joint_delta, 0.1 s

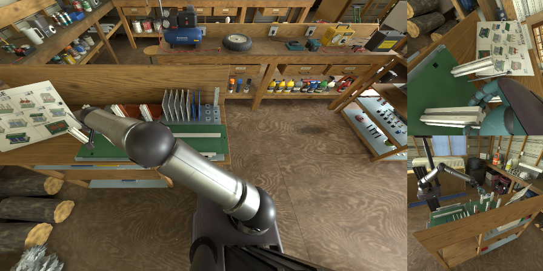R joints -69 54 -13 55 12 26 -39, 418 664 165, 43 0 -90, 5 100 2, 29, tips 15 25 124, 24 68 125, 7 69 125, -10 43 56, -22 40 55. Torso joints 711. Base. Head 0 56. Camera 13 157 724, 56 0 -83, 0 -100 0

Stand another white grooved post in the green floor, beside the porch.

R500498500501500501500507t501496500i500504500m500502500r500498505l500500502 B500500500
